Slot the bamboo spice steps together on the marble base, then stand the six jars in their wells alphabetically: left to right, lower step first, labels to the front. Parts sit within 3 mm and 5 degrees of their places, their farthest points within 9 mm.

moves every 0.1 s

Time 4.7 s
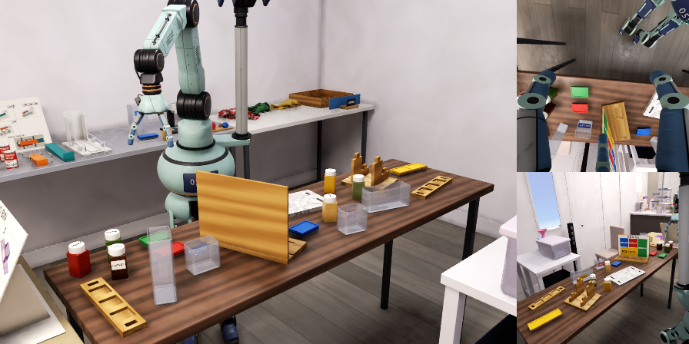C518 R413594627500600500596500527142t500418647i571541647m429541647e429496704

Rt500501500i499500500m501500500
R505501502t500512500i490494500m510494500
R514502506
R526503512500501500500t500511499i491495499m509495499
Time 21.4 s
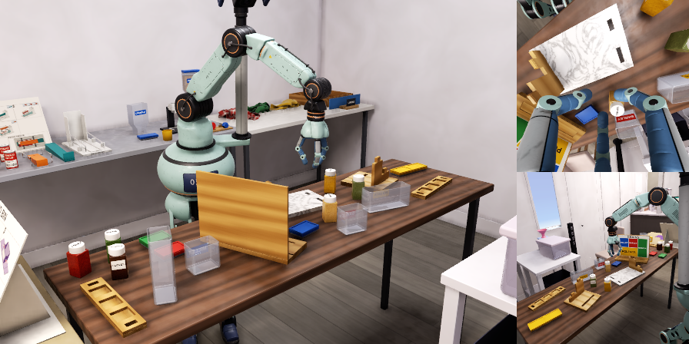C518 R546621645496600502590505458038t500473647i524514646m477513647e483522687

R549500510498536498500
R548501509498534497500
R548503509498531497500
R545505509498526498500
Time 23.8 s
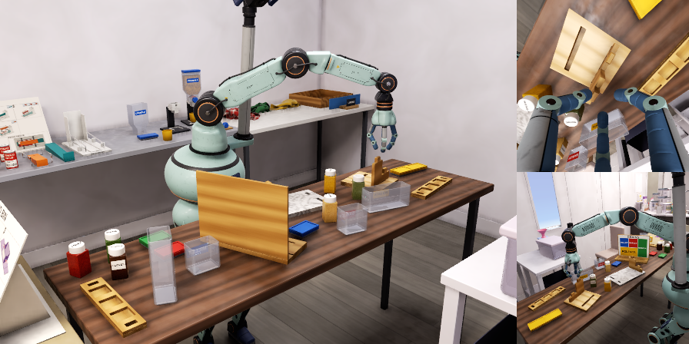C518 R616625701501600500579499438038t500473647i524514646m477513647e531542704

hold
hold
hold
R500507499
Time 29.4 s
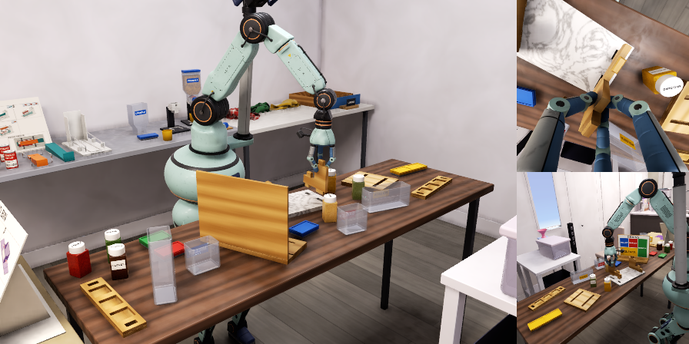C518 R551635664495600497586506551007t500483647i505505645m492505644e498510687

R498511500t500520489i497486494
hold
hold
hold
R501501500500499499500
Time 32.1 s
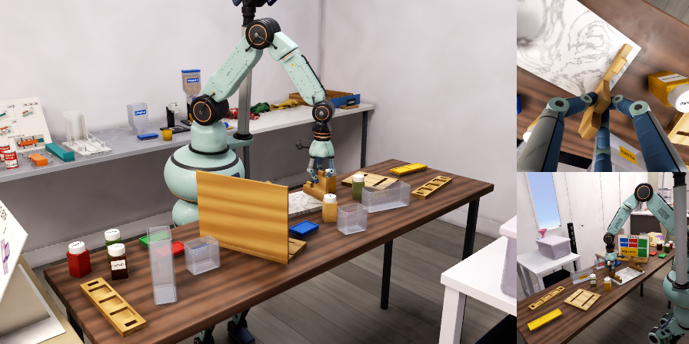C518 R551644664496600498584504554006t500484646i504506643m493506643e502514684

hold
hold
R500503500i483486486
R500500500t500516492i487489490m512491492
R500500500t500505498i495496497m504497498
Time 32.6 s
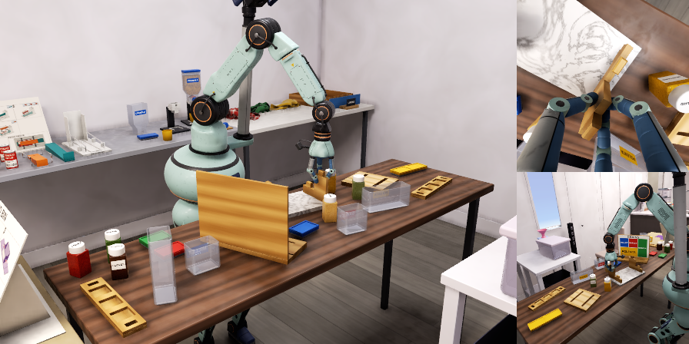C518 R551644664496600498584504554006t500484646i504507644m493506643e502514684

R500500500t500499500i501500500m499500500
Rt500497500i503501500m497501500
Rt500495500i504502500m496502500
Rt500491499i514505501m491504501
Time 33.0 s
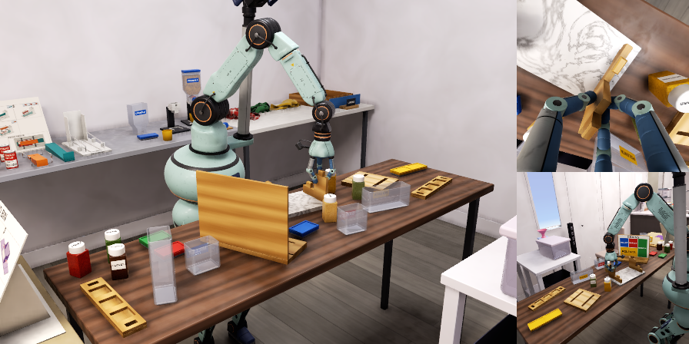C518 R551644664496600498584504554014t500480647i507508644m490508643e502514684

Rt500492500i516506502m489504503
Rt500496500i513504502m491504503
Rm494502502
Rt500501500
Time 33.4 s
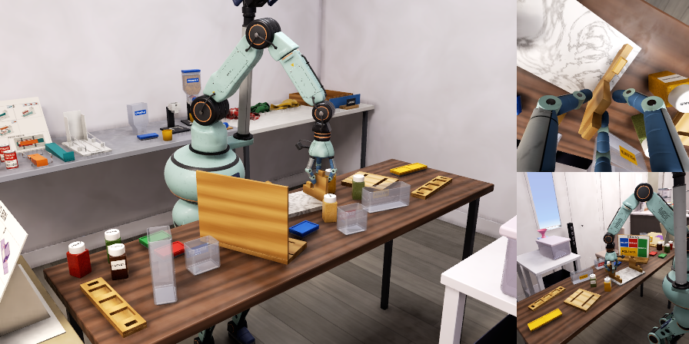C518 R551644664496600498584504554034t500474646i521513646m479512646e502514684

Ri501500501
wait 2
R500491500
R500481500
R499473500m499501501
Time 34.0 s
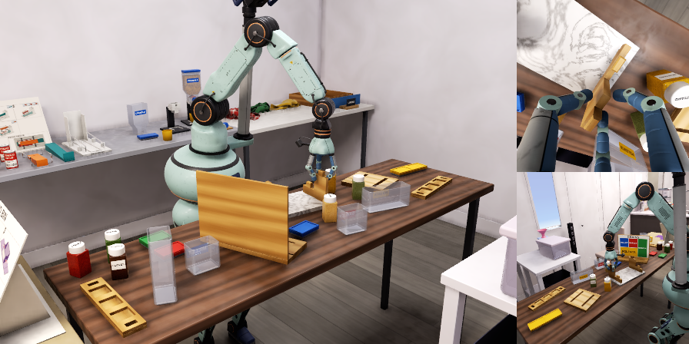C518 R551640664496600498584504554034t500474646i522513647m479512646e500512685

R500469500500501499500
R500474500500505498500
R500481500501509498500t500494500i506503500m495503500
R500486500501511498500t500482500i516509500m484509500
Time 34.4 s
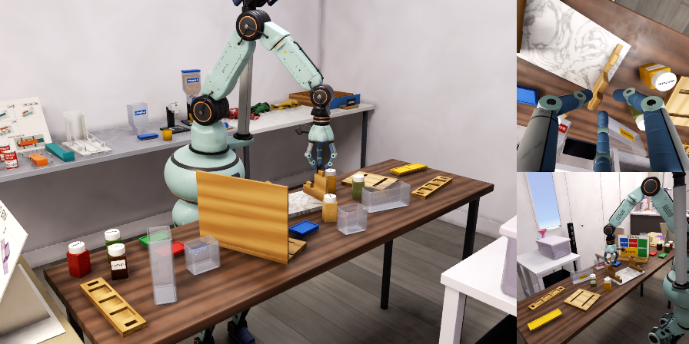C518 R551629664499600499588502547037t500473646i522513647m477513647e493507688

R500489500501511498500t500471500i526514500m475514500
R499493500501507498500t500473500i524514500m475514500
hold
Ri508505499
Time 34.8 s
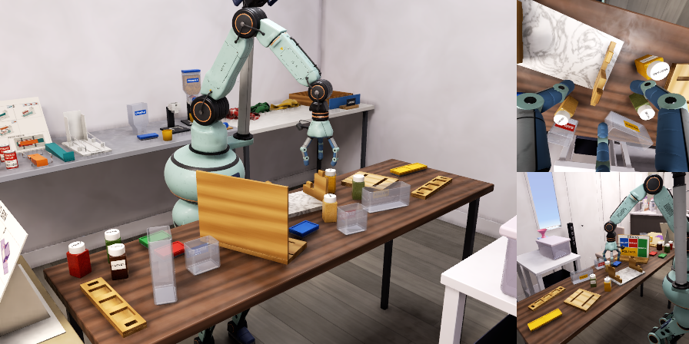C518 R551626664501600500593499538096t500443647i548528647m452528647e490505689

hold
hold
B501497500
B503492500
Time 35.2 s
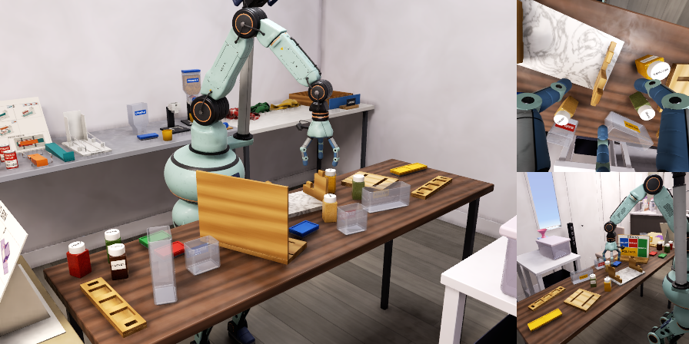C518 R551626664501600500592499538102t500441647i551530646m449529647e490505688

B506486500
B508481501
B510477501
B512473501
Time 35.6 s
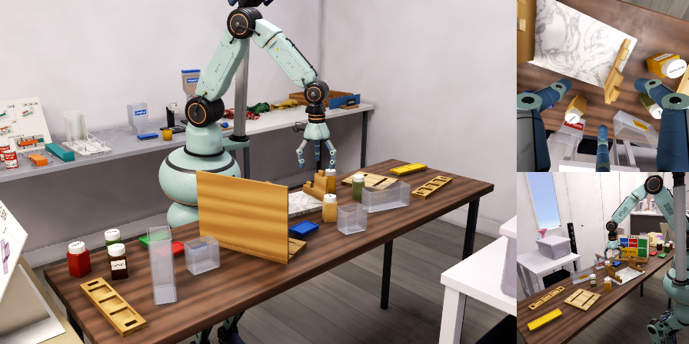C518 R546626655501600500592499538102t500441647i551530646m449529647e486505681

B514469501
B515466501
B515465501
B516464501
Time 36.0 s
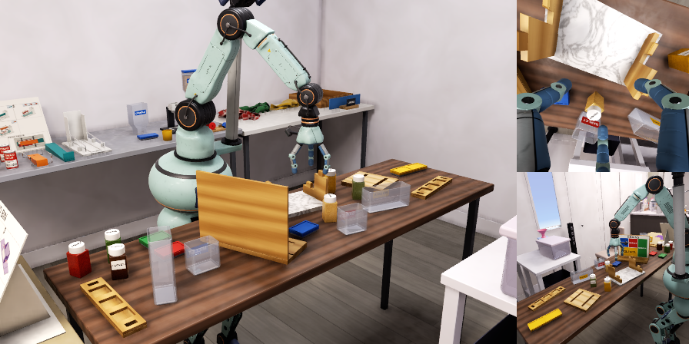C518 R539626641501600500592499539102t500441647i551530646m449529647e479505667

B516464501
B515466501
B514468501
B513470501
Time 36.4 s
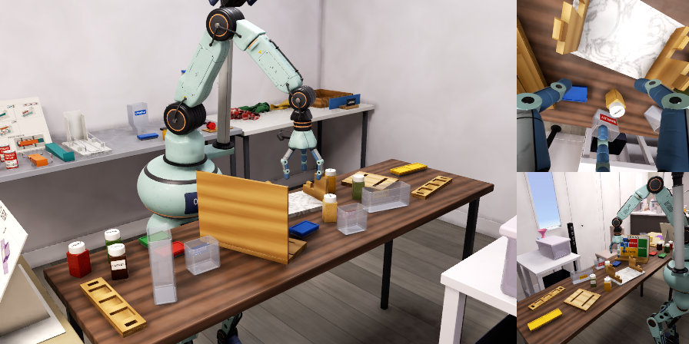C518 R532626627501600500592499539102t500441647i551530646m449529647e472505652

B511474501
B510478500
B508482500
B505488500
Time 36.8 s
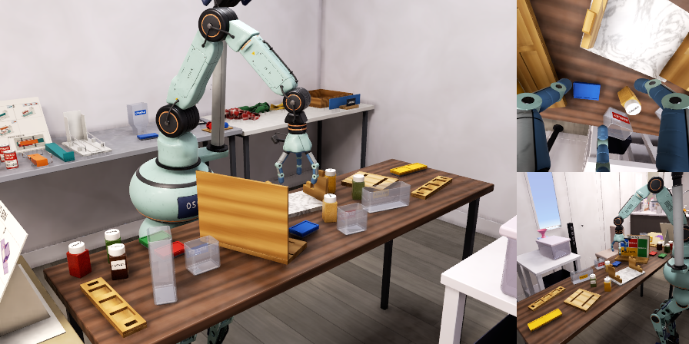C518 R527626618501600500592499539102t500441647i551530646m449529647e467505642

B503493500
hold
hold
hold
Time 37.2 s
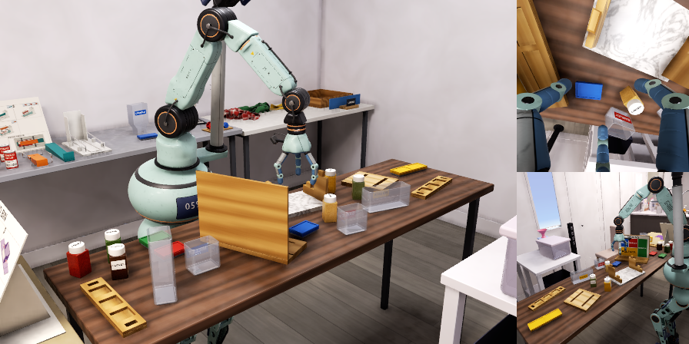C518 R527626617501600500592499539102t500441647i551530646m449529647e466505641

hold
hold
R499490499
R498479498
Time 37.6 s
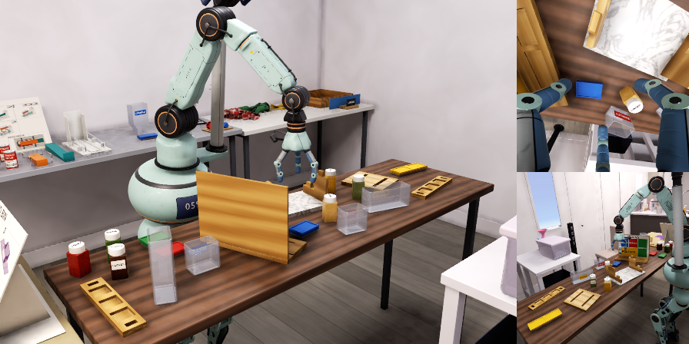C518 R527623617501600500592499539102t500441647i551530646m449529647e465505641

R492468493
R484460486500499500500
R476461477500498500500
R469467471
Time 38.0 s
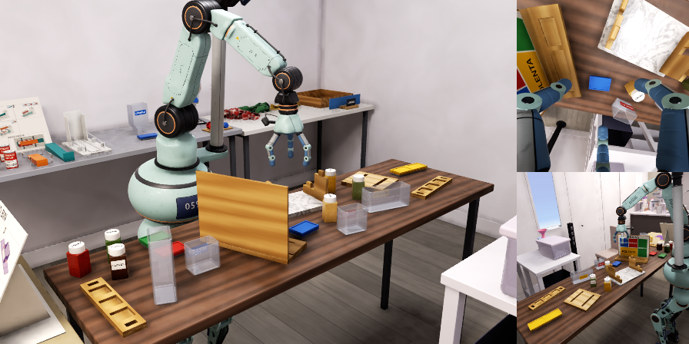C518 R519607609502600500591498541102t500441647i551530646m449529647e454499644

R465475468500498501500
R463481466500497501500
R461487463500497501500
R460491462
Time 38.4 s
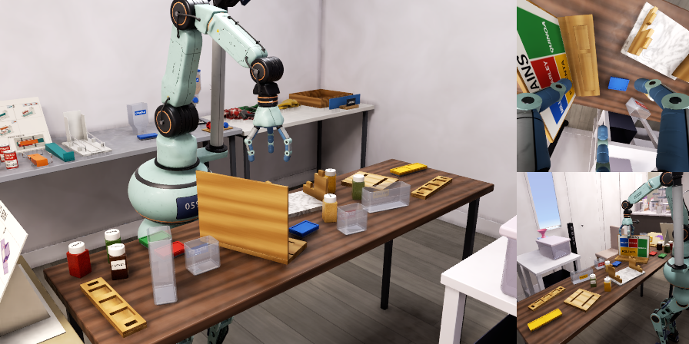C518 R503599593502600501590498544102t500441647i551530646m449529647e445496644

R460494463499498501500
R460495463499497501500
R460496462
R460496462500498501500
